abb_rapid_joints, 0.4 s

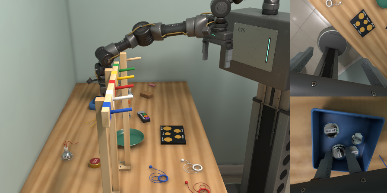R joints 80 51 -116 46 -60 18 -62, 525 -626 26, 0 0 -100, -45 -89 0, 30. L joints 145 -2 -103 120 -46 39 -139, 316 -23 394, 0 0 -100, 0 -100 0, 110. Torso joints 780. Base. Camera 1179 800 769, -49 -77 -41, -84 55 -2
T_ROB_R: MoveAbsJ [80.3,51.4,-116.3,45.7,-60.2,18.3,-62.4], vmax, fine, tool0;
T_ROB_R: g_MoveTo 30.1;
T_ROB_L: MoveAbsJ [144.6,-1.9,-103.0,119.9,-45.9,39.0,-138.7], vmax, fine, tool0;
T_ROB_L: g_MoveTo 110.0;
Set_torso [780.2];
Set_base [0.0,0.0,0.0];

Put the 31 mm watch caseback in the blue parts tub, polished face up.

T_ROB_R: MoveAbsJ [79.4,50.9,-116.4,44.5,-59.5,18.9,-62.6], vmax, fine, tool0;
T_ROB_R: g_MoveTo 45.1;
